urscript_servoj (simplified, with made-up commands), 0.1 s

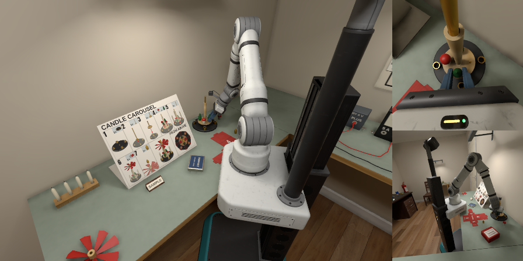R joints 77 39 120 65 34 -142, 276 -424 53, 52 5 -86, 10 -99 0, 22. Torso joints 519. Base. Camera 156 649 725, 15 -80 -58, -98 -18 -1
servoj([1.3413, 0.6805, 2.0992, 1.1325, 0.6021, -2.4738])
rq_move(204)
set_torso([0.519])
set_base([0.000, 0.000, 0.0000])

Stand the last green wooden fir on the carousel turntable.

servoj([1.3088, 0.6374, 2.2133, 1.4911, 0.4904, -2.5569])
rq_move(255)
